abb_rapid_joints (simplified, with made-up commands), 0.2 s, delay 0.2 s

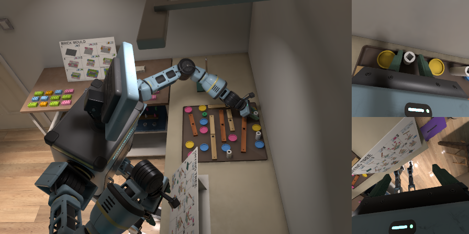R joints 143 42 -87 104 -63 106 -114, 431 -199 403, 0 0 -100, 0 -100 0, 110. L joints 110 66 -121 72 -131 22 66, 608 615 39, 65 26 -71, 35 -94 -2, 40. Torso joints 429. Base. Camera 727 -471 1274, -35 56 -75, 91 39 -12
T_ROB_R: MoveAbsJ [143.2,42.5,-86.8,104.2,-62.9,106.0,-113.8], v10, fine, tool0;
T_ROB_R: g_MoveTo 110.0;
T_ROB_L: MoveAbsJ [109.7,66.0,-121.2,71.7,-130.5,22.1,65.6], v10, fine, tool0;
T_ROB_L: g_MoveTo 39.9;
Set_torso [429.0];
Set_base [0.0,0.0,0.0];

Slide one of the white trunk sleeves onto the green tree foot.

T_ROB_L: MoveAbsJ [109.7,66.1,-121.3,71.7,-130.5,22.0,65.4], v10, fine, tool0;
T_ROB_L: g_MoveTo 14.7;
